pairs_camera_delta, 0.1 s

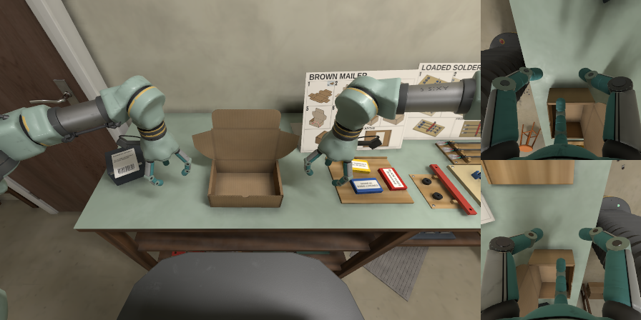R 246 33 595, 1 65 76, -50 66 -56, 65, tips 0 -40 147, 35 20 146, -35 20 146. L -205 33 596, -1 65 76, -50 -66 56, 65, tips 0 40 147, 35 -20 147, -35 -20 147. Base. Head 0 49. Camera 1460, 0 -66 -75

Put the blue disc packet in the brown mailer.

R: position x=-1 y=-1 z=+3 rotation rx=-0.2 ry=+0.0 rz=+0.0 grip=+1 thumb thumb_x=+0 thumb_y=+0 thumb_z=+0 index index_x=+0 index_y=+0 index_z=+0 middle middle_x=+0 middle_y=+0 middle_z=+0 | L: position x=+0 y=-1 z=+3 rotation rx=-0.1 ry=+0.0 rz=+0.0 grip=+1 thumb thumb_x=+0 thumb_y=+0 thumb_z=+0 index index_x=+0 index_y=+0 index_z=+0 middle middle_x=+0 middle_y=+0 middle_z=+0 | base forward=-2 left=+0 turn_left=+0.0
